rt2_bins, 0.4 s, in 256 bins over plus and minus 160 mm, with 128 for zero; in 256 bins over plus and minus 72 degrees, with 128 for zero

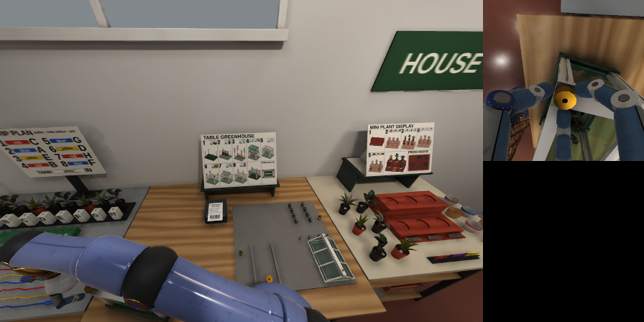R 254 606 183, 0 0 -100, 88 -47 0, 30, tips 0 -23 147, 21 11 146, -19 12 146. Base. Camera 27 143 804, 81 -8 -58, -10 -100 0

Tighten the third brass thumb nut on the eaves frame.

0 128 128 127 128 128 211 200 128 127 128 128 129 128 128 128 128 128 128 128
